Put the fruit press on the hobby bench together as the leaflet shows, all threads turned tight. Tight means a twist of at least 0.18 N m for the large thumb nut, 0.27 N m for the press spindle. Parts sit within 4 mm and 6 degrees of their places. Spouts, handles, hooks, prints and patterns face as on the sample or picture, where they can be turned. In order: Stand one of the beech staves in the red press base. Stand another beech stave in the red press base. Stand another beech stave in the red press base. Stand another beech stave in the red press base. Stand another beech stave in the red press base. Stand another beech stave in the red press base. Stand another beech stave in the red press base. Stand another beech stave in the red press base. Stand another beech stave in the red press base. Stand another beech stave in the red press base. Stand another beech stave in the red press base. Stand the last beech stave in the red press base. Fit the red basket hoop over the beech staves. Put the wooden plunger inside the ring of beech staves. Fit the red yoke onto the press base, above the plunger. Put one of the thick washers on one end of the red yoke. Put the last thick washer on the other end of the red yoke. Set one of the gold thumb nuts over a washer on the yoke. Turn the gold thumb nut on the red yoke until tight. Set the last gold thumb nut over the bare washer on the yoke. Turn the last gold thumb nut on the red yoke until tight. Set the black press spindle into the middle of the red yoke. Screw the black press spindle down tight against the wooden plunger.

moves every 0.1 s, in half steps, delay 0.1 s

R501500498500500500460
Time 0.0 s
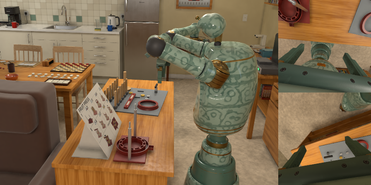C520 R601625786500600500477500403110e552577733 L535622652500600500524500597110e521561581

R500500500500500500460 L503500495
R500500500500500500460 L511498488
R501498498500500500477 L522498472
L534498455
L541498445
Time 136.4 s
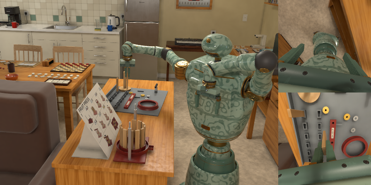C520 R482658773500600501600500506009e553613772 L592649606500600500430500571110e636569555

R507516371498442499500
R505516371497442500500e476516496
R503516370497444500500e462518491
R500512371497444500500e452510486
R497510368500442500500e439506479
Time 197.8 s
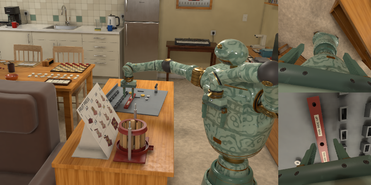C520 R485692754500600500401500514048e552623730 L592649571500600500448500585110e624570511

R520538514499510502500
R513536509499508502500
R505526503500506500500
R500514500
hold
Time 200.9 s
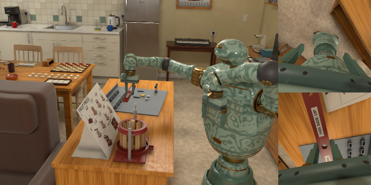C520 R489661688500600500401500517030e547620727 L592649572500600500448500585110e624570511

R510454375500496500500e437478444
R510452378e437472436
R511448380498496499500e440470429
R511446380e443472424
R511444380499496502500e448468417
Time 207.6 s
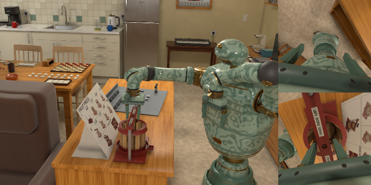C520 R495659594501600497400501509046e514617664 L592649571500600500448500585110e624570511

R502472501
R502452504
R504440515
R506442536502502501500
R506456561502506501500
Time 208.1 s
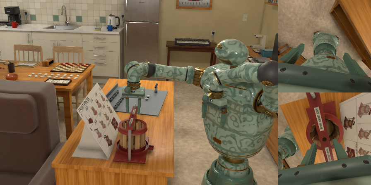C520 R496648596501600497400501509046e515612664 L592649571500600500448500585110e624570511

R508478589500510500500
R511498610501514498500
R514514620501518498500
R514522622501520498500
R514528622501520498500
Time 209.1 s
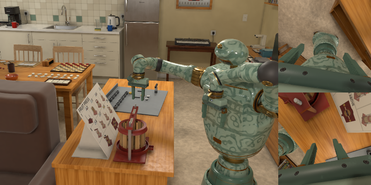C520 R502655653500600497408501538046e532617713 L592649571500600500448500585110e624570511

R517538619503520500500
R517536619502520501500
R517534619500518500500
R518532620501518498500
R518532620501520498500
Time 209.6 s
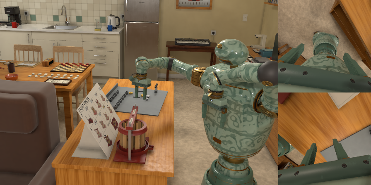C520 R507665684500600498416501554046e556620733 L592649571500600500448500585110e624570511

R517532619503520500500e581506530
R517534619503520500500
R519534619502520501500
R519536619500520500500
R518536617500520500500e553506508
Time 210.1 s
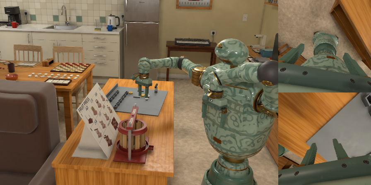C520 R511673712500600499425501567046e577620740 L592649572500600500448500585110e624569511

R518538617503520500500e541510504
R516538616503520500500e532510503
R516538616503520500500e523508502
R516540616502518501500e509510501
R515540611502514501500e500512500
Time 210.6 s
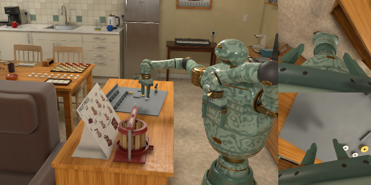C520 R516684745500600499440501580046e587622742 L592649572500600500448500585110e624570511

R513536600502510501500e490512500
R510530580503506500500e490512498
R508526559503504500500
R501522533
R498516513
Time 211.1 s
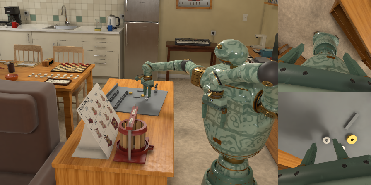C520 R519692767500600500446501584046e585625741 L592649572500600500448500586110e624570511

R499508504
hold
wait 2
R500500500
R498500499
hold
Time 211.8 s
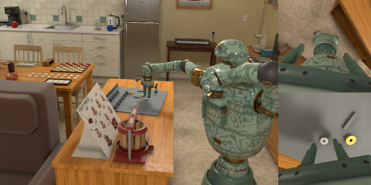C520 R519694768500600500446500584046e584626741 L592649571500600500448500585110e624570511

hold
hold
R501510498
R501520498
R501524498
R500520497499500502500
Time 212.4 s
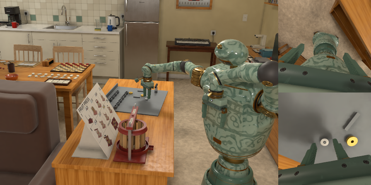C520 R519696767500600500446500584046e584627741 L592649571500600500448500585110e624570511

R501512498
hold
R500500500
hold
R500500500500500500460
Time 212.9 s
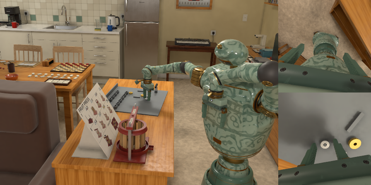C520 R519699767500600500446500584046e584628741 L592649571500600500448500585110e624570511

R502498501500500500460
R502498501500500500470
hold
R500498500
R500490500
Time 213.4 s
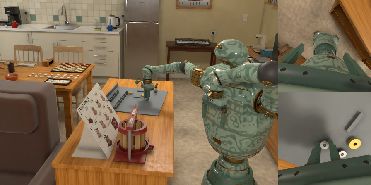C520 R519699767500600500446500584023e584628741 L592649571500600500448500585110e624570511

R498478499
R500460490
R498444474e512482504
R496434446e518480503
R493430422498502499500e516478501
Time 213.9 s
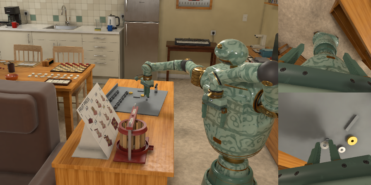C520 R518690764499600500446500584023e585625742 L592649572500600500448500585110e624570511

R491434405e512478501
R489436397498504499500e504480501
R490442393e493486500
R489448390498504499500
R487452386498504499500
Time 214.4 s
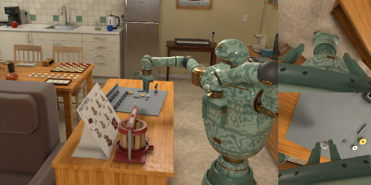C520 R516674739500600500448500585023e588620742 L592649572500600500448500585110e624570511

R487456386
R488458384498502499500e453500494
R487460383497504500500e441508490
R487460383
R488460384500504500500
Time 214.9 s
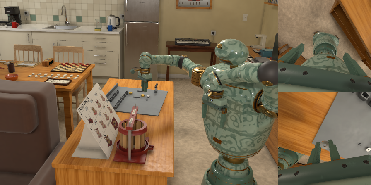C520 R512663709500600500451500587023e578619741 L592649571500600500448500585110e624570511

R488458384
R487454386498504499500
R488452389
R488452389497502500500
R489450390500504500500
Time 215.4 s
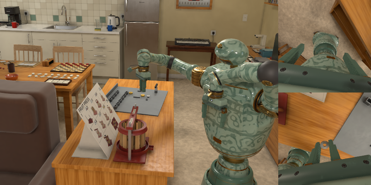C520 R509651680500600500454500589023e556618733 L592649572500600500448500585110e624569511

R489448390500504500500
R488448389
R489452387498502499500e422470416
R489462387498504499500e436454416
R487474386499504502500e448452417
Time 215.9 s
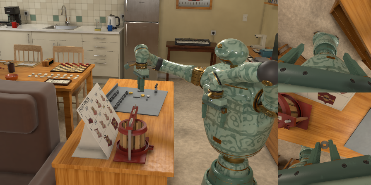C520 R506640653501600500456500590023e532615712 L592649571500600500448500585110e624569511

R488496389e453472413
R489514394499502502500
R492534421
R494544449
R497540476
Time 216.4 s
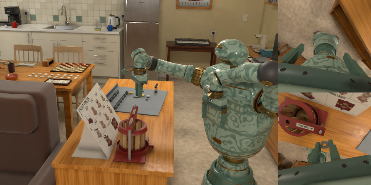C520 R502641625500600501458499591023e520609691 L592649571500600500448500586110e624570511

R500530493
R500514500
hold
R502500501
hold
hold
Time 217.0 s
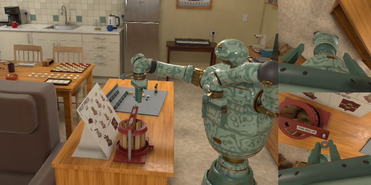C520 R502647623500600500458500591023e519613689 L592649571500600500448500585110e624570511

R496500499
R492502497
R491502496
R490502498
R490502498
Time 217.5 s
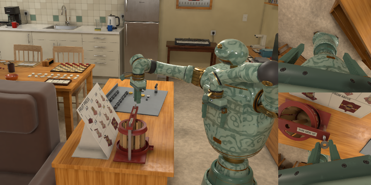C520 R500647623500600500458500591023e519613689 L592649571500600500448500585110e624570511

R490502498
R491502496
R494504498
R498508499
R500510500
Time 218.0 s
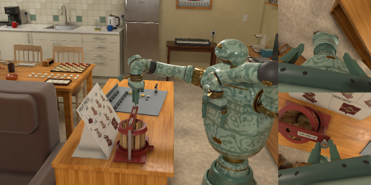C520 R498648622500600500458500591023e518614687 L592649571500600500448500585110e624570511

R502510501
R502510501
R502512501
R500512500
R500510500
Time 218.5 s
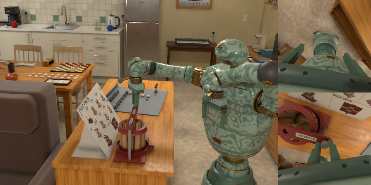C520 R498652622500600500458500591023e518615688 L592649571500600500448500585110e624570511

R500510500
R502510501
R502510501
R503510500498500499500
R503512500
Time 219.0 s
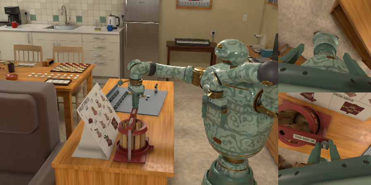C520 R498654622500600500458500591023e518617688 L592649571500600500448500585110e624570511

R500500500500500500500
hold
hold
hold
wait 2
R502500501500500500523
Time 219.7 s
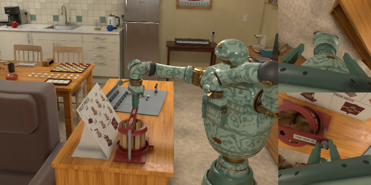C520 R498654622500600500458500591023e518617688 L592649571500600500448500585110e624570511

hold
hold
hold
R501498498
R500488500
R502476501
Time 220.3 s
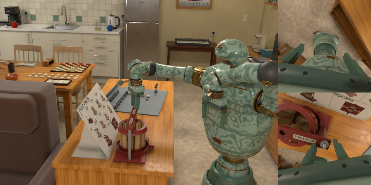C520 R498654622500600500458500591046e518617688 L592649571500600500448500585110e624570511

R511456505
R521444512
R537446531
R551460553501502498500
R551484580
